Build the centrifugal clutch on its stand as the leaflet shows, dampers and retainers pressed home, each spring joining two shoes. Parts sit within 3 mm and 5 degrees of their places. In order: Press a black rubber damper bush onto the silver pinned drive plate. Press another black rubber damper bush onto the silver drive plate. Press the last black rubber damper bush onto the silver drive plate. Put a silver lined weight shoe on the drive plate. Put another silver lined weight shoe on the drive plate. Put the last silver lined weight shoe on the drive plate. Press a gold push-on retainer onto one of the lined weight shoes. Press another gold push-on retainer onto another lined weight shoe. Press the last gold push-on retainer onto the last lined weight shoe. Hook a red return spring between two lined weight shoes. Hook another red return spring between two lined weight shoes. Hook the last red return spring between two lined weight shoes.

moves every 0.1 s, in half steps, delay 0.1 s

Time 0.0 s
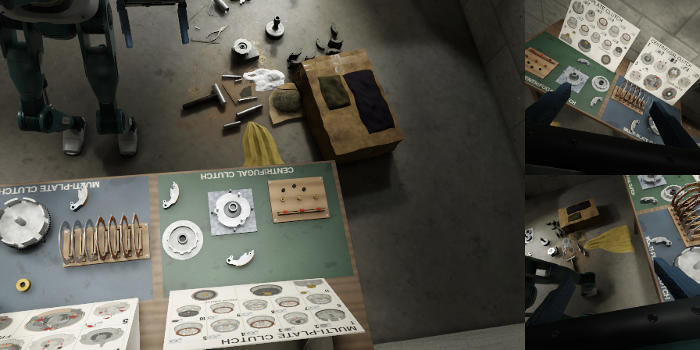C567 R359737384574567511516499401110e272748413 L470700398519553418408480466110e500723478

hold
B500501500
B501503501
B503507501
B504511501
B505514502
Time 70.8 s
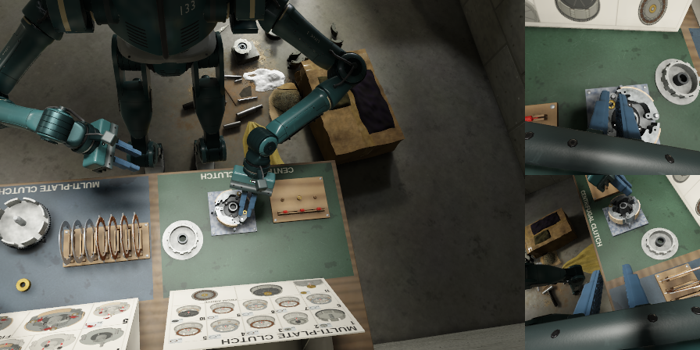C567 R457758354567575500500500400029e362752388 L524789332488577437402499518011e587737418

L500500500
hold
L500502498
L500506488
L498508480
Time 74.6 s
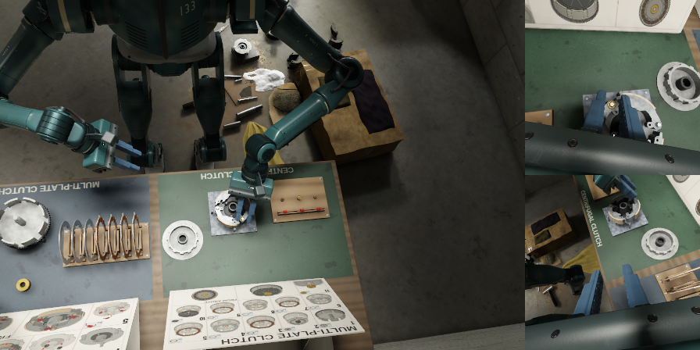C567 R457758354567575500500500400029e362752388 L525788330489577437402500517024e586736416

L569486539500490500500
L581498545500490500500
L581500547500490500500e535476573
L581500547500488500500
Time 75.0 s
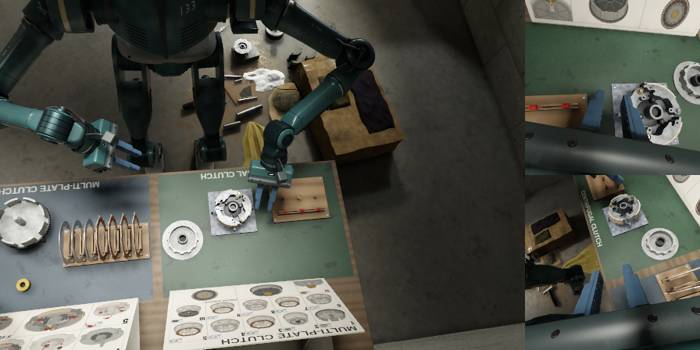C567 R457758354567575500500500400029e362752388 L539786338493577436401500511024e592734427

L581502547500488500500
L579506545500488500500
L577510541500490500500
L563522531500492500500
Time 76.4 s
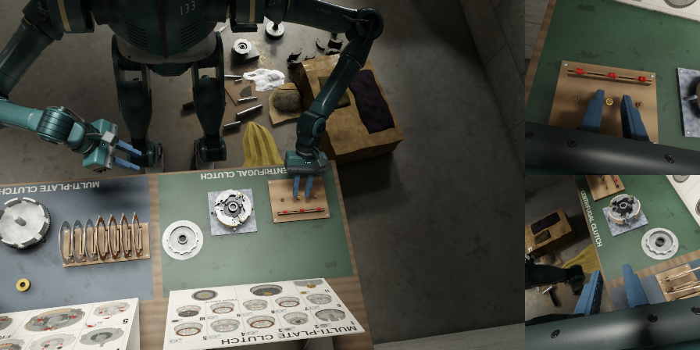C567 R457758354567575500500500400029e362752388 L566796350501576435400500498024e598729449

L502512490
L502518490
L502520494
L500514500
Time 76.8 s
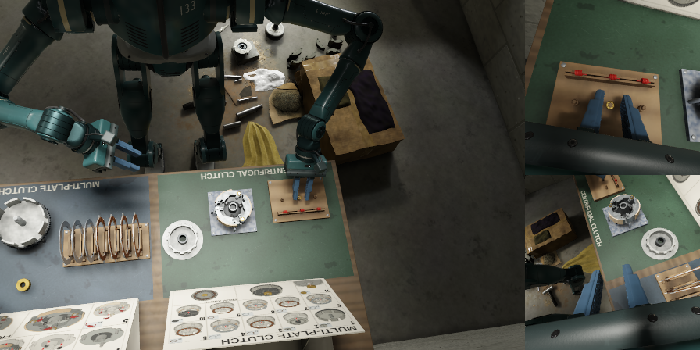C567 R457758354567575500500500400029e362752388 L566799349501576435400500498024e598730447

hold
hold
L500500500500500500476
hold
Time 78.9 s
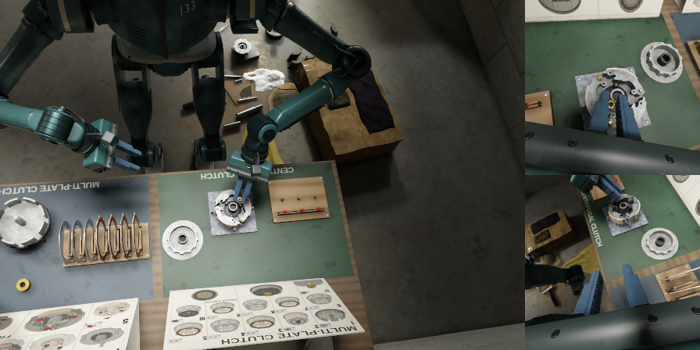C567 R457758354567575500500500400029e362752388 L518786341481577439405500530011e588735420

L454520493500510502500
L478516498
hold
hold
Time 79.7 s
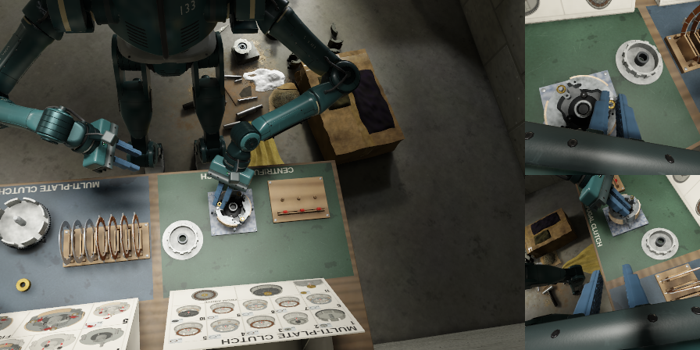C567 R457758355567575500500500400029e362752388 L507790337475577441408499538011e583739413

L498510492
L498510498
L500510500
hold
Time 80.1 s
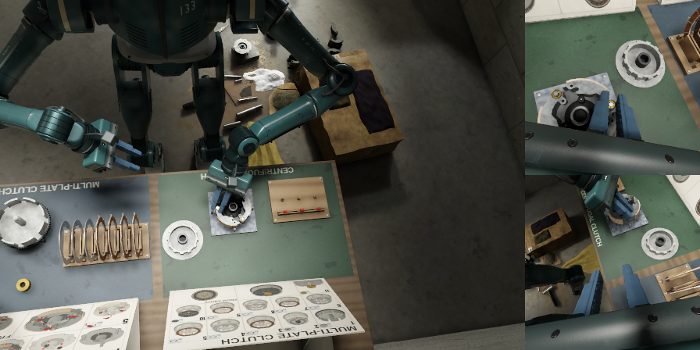C567 R457758354567575500500500400029e362752388 L506792336475577441408499538011e581740411

hold
L500510500
L500518500
L500526500
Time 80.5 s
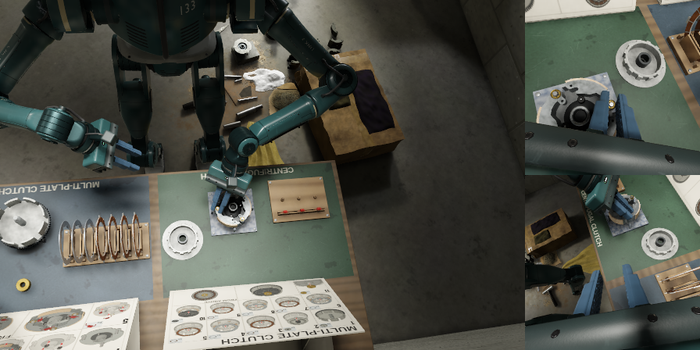C567 R457758355567575500500500400029e362752388 L506792336475576440408500538011e581740411

L502532500
L502532500
L502530500
L502520500
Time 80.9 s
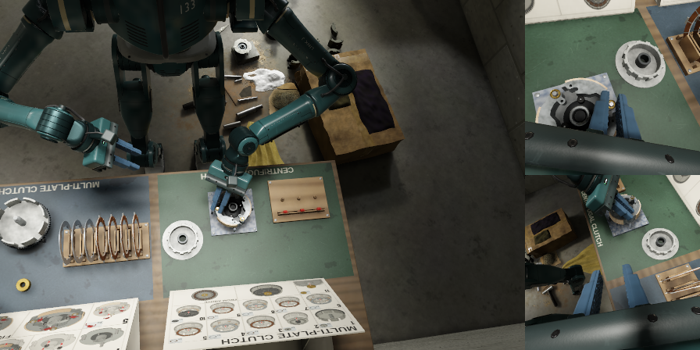C567 R457757355567575500500500400029e362752388 L506793336474575439408500539011e581741412

L502508500
L502502500
L500496500
hold
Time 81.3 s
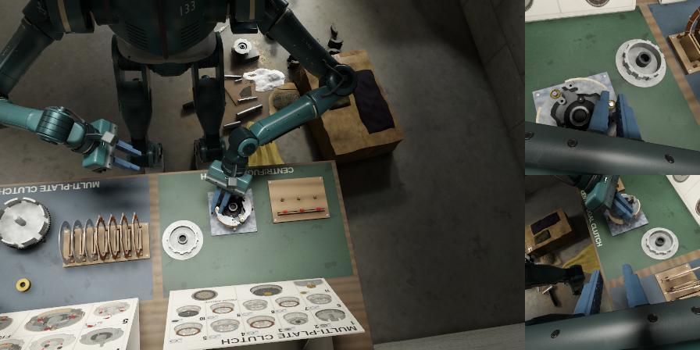C567 R457758354567575500500500400029e362752388 L506793336475577441408499539011e581741411

hold
L500498500
L500500500498500500510
L500500500498500500507
hold
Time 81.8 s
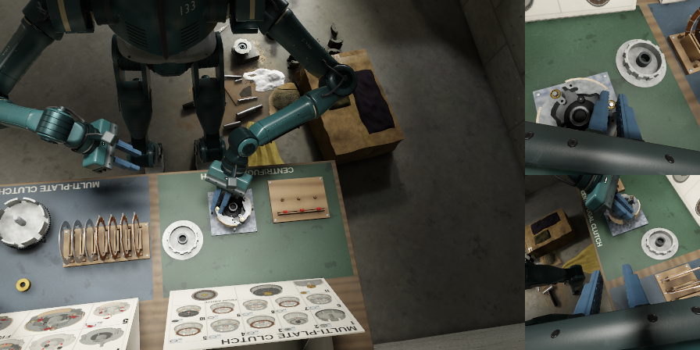C567 R457758354567575500500500400029e362752388 L506792336475576441408500538016e581741411

hold
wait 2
L512476502500496500504
L530454503500490500500
L562464507502482500500e529470530
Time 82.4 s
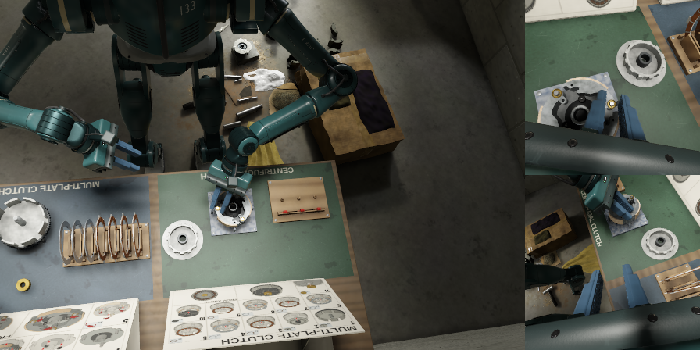C567 R457758354567575500500500400029e362752388 L507791336476576440407500537022e582740412

L592488510502472500500e537476547
L606500512500468500500
L608502512500466500500
L606502510500466500500
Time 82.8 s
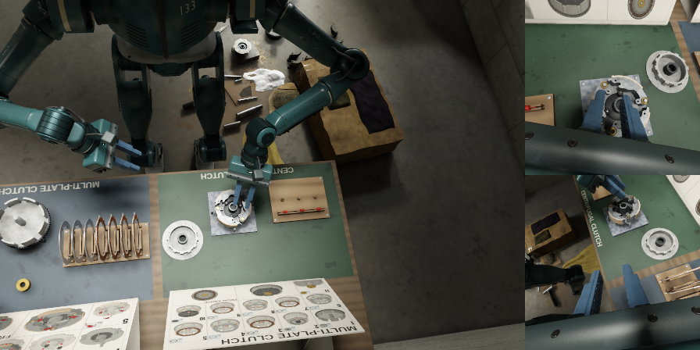C567 R457758354567575500500500400029e362752388 L525786338487577437402499519022e589735421

L604504510500468500500
L594512506500472498500
L578522501500476498500e508492522
L550534493500484500500
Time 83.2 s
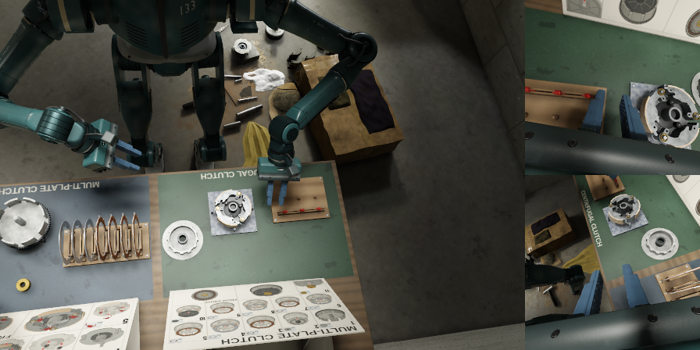C567 R457758355567575500500500400029e362752388 L548787340503576436400500495022e594733433

L526538488500492500500
L510528492
hold
hold
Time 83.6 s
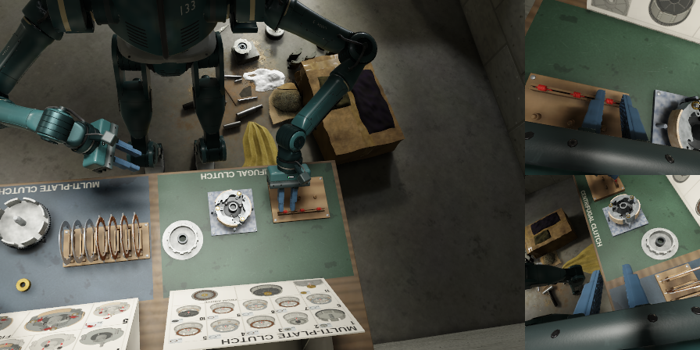C567 R457758354567575500500500400029e362752388 L555794339508577436401500487022e594734433

hold
hold
L500506494
L502514488
L500520490
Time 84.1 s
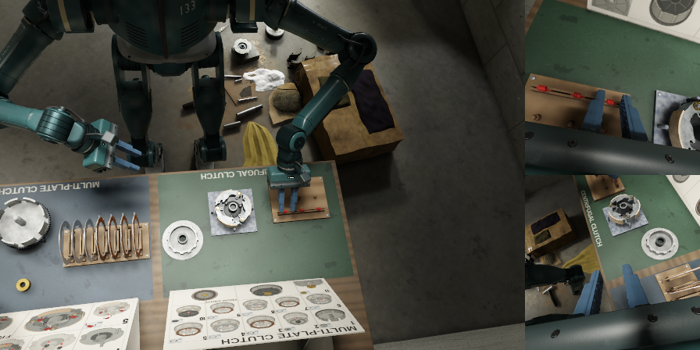C567 R457758355567575500500500400029e362752388 L555794338508577436401500487022e594735433

L500518496
L500510500
hold
hold
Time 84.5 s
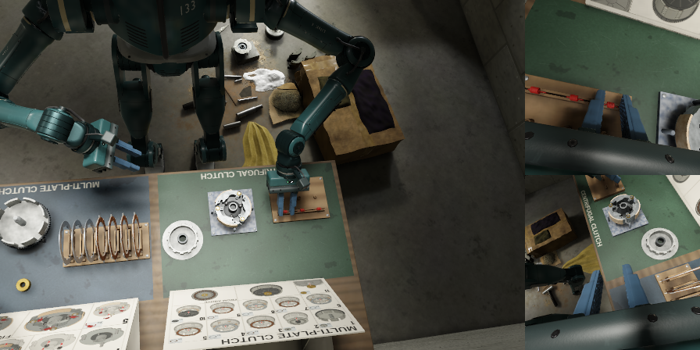C567 R457758354567575500500500400029e362752388 L555798337508577436401500487022e593736431

L500500500500500500478
hold
hold
hold
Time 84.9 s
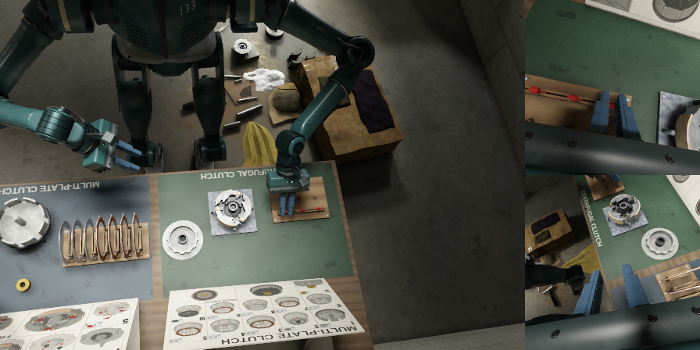C567 R457758354567575500500500400029e362752388 L555798337508577436401500487010e593736431

hold
hold
L498472500
L492446502
L468440511500506500500
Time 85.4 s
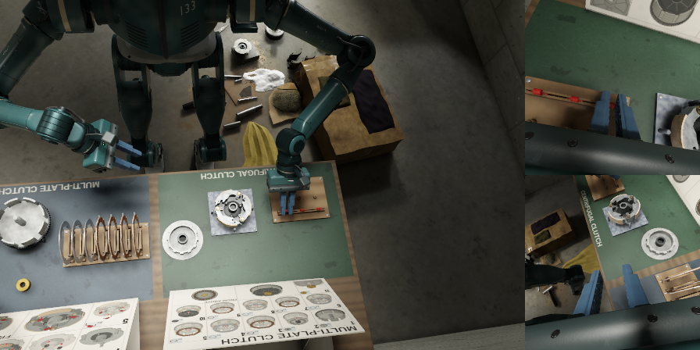C567 R457758354567575500500500400029e362752388 L555794337508576436401500487010e593735431

L442448517500512500500
L422466521500514500500
L408482524500516500500e487504470
L404492524502518500500e483506462
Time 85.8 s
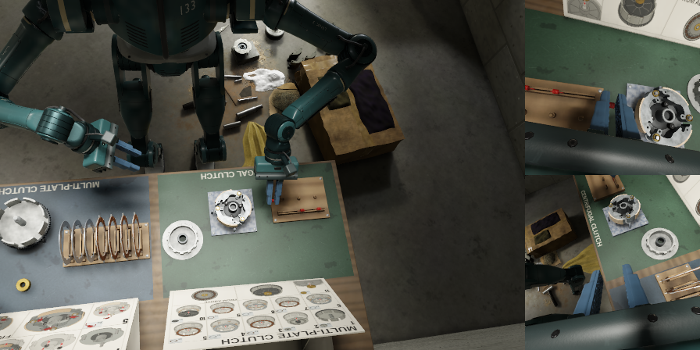C567 R457758354567575500500500400029e362752388 L541784341502576435400500496010e593733430

L412498524502516500500e481510462
L434510519500512500500e483510470
L458520511500508500500e490512482
L478514504500506502500e492512492
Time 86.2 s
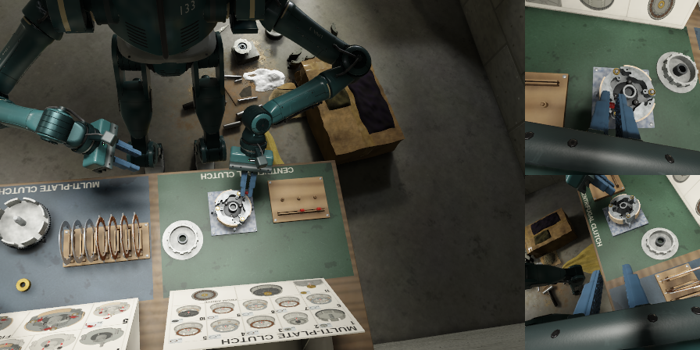C567 R457758354567575500500500400029e362752388 L524785345496577436400500507010e590735422

hold
hold
hold
L502508494
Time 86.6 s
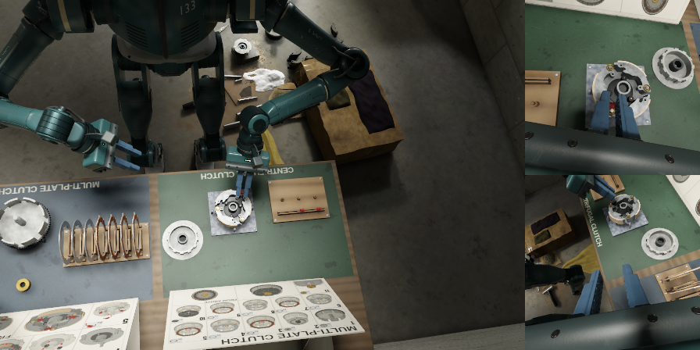C567 R457758354567575500500500400029e362752388 L523786346494577436400499508010e589737422

L502514490500498500500
L500516492
L498514498
L498512500
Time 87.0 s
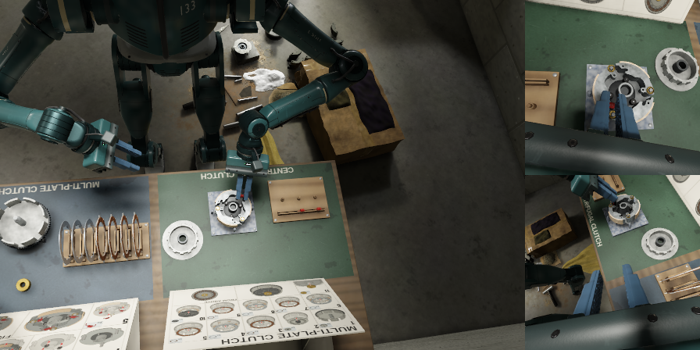C567 R457758354567575500500500400029e362752388 L523789344495577436400499507010e588738421

L500512500
hold
hold
hold
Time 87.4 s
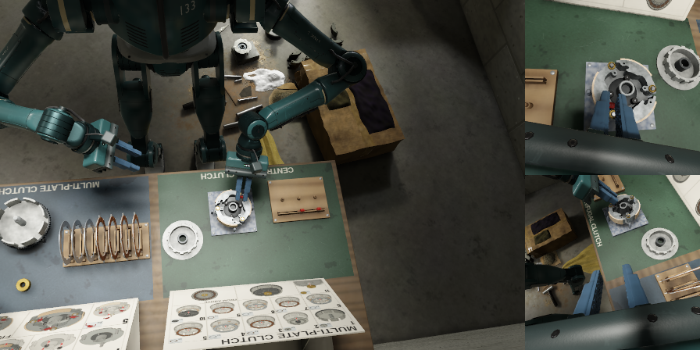C567 R457758354567575500500500400029e362752388 L523791344495577436400499508010e588739421

L500504500
L500508500500500500510
L500506500500500500507
hold
hold
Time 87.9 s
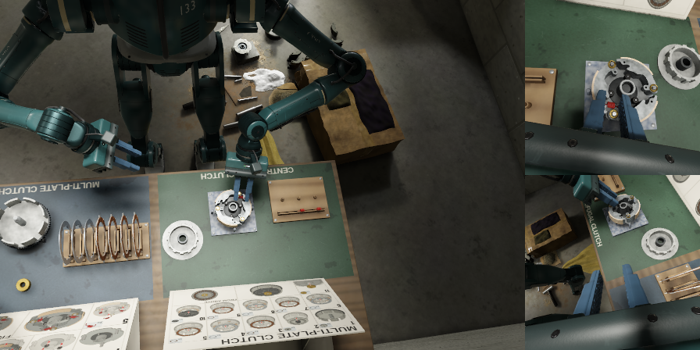C567 R457758354567575500500500400029e362752388 L523792344495577436400499508017e588739421

hold
hold
L510474500500498500505
L526454500500496500500
L558464499498492500500
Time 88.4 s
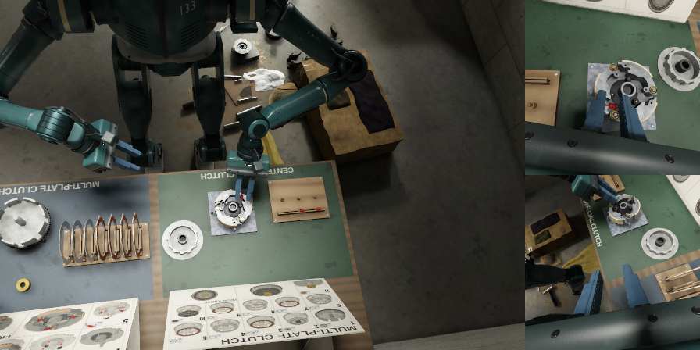C567 R457758354567575500500500400029e362752388 L524788344496577436400499506022e588739421

L588488498498490500500
L600498496500488500500e529472557
L602500496500486500500e523474554
L602502496498486500500e517480550
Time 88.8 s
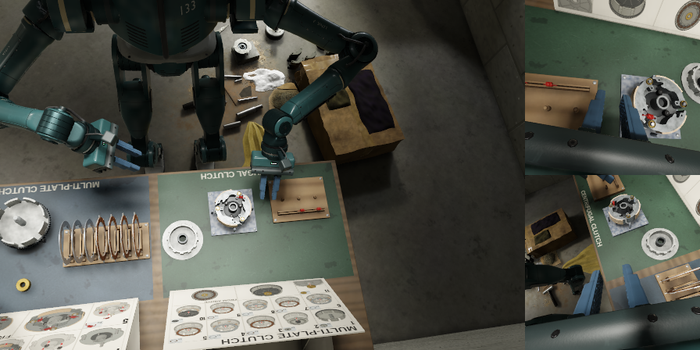C567 R457758354567575500500500400029e362752388 L543785344501576435400499498022e594733432

L600508496498486500500
L586514492498488498500
L566524491500492498500
L540536487500496500500
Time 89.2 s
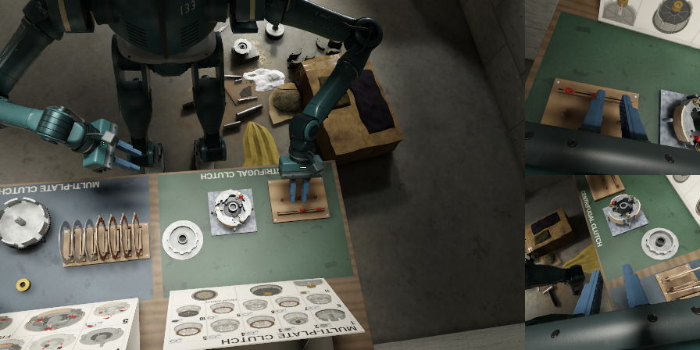C567 R457758355567575500500500400029e362752388 L563788342507575435401500489022e597730441

L520540488500498500500
L506526492500498500500
hold
hold
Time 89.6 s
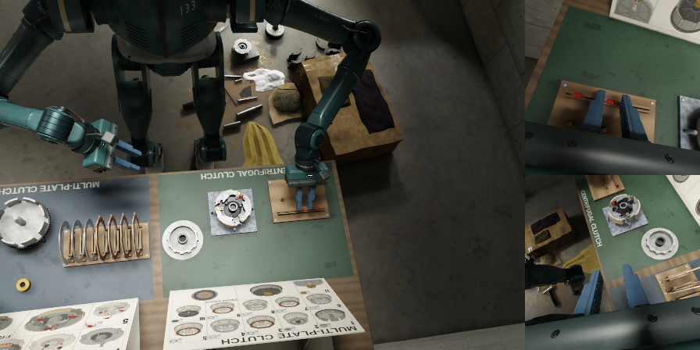C567 R457758354567575500500500400029e362752388 L568794340508576435401500487022e597732440

hold
L502508494
L502516488
L502520490
L500518496
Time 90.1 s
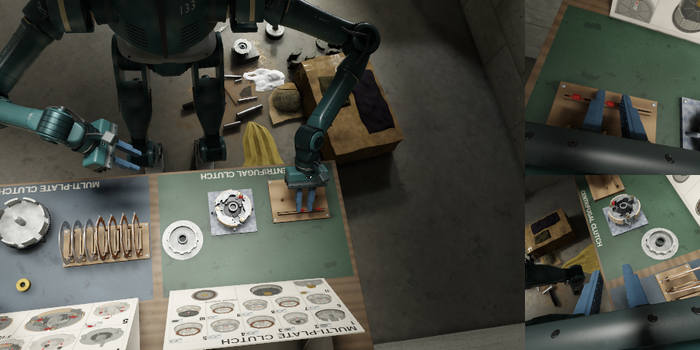C567 R457758354567575500500500400029e362752388 L568796339508576435401500487022e596733439

L500510500
hold
hold
L500500500500500500478
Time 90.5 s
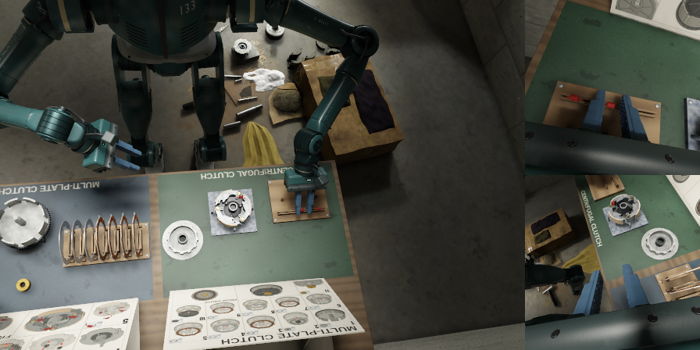C567 R457758354567575500500500400029e362752388 L568798339508576435401500487022e596734438

hold
hold
hold
hold
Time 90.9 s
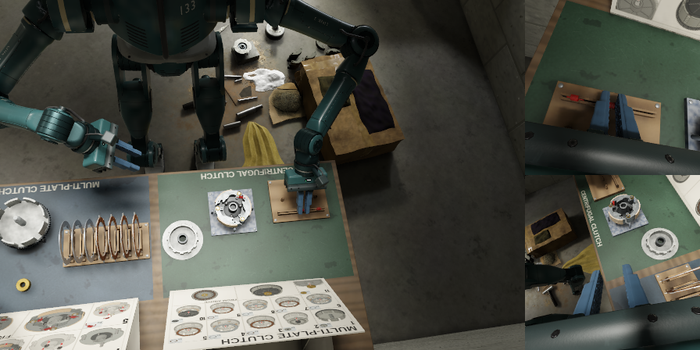C567 R457758354567575500500500400029e362752388 L568798339508576435401500487010e596734438

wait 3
L498472500
L492446500500498500500
L474440496500486500500
L456450493500476500500e489498460
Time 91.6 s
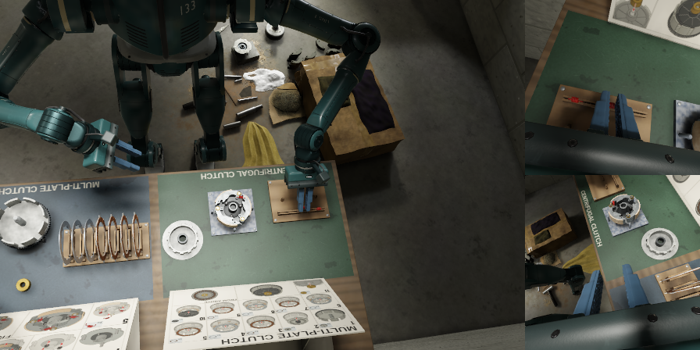C567 R457758355567575500500500400029e362752388 L567791339510576435401500485010e596732439

L440470489500470500500e479510438
L434488489500468500500e469522427
L432496489502466500500e461522419
L432494489502464500500
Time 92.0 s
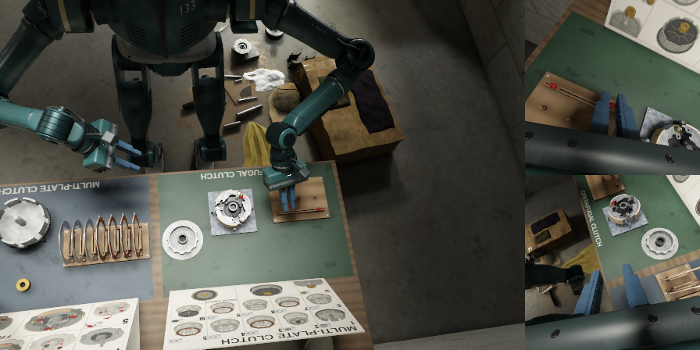C567 R457758354567575500500500400029e362752388 L553785336524576439407499462010e592734427

L432494491500466498500
L434496491500466498500
L434496491500466500500
L432496489500466500500e425504425
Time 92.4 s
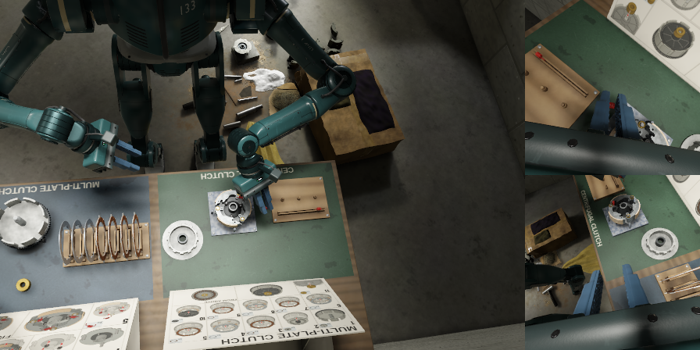C567 R457758354567575500500500400029e362752388 L538784334540576448421500439010e580739409

L432498489502466500500e421484425
L434502491502468500500e421476433
L448512495500474500500e435482453
L464520497500482500500e453488471
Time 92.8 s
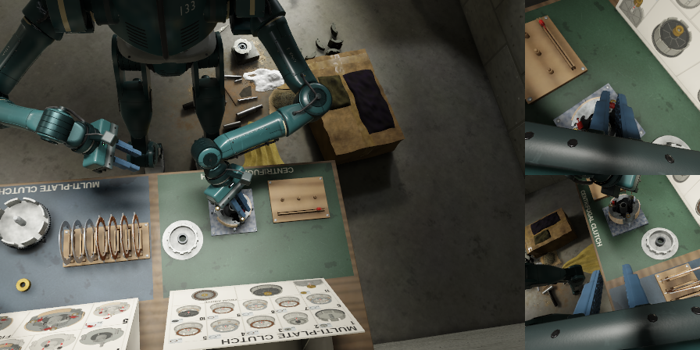C567 R457758354567575500500500400029e362752388 L523784332552575459438500421010e562737393

L482516498500490502500e474494484
hold
L500500500
hold
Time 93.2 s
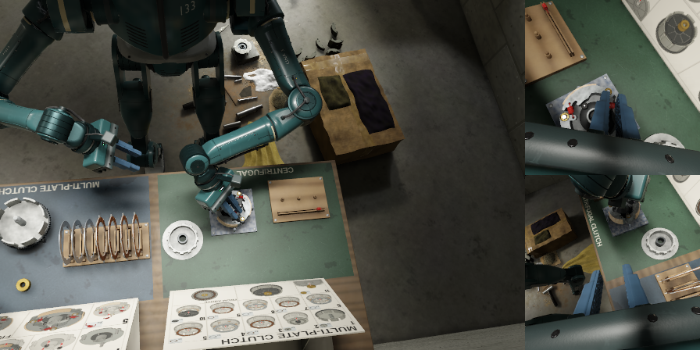C567 R457758354567575500500500400029e362752388 L520786332554576463444500417010e556736389

L502500498
L508504492
L516508488e504490500
L512510490e504488500
